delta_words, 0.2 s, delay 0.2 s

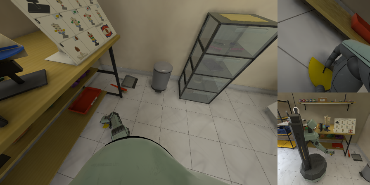R -365 1044 418, -3 100 1, -98 -3 21, 32, tips 21 21 133, 21 91 135, 8 54 78, -13 50 69. Base. Head -10 49. Camera 1049, 0 76 65, 100 0 0

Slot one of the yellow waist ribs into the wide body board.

R up 10 near 1 tipaway 0 close 15t500503500i500497499m500500500r500501500 B500500500
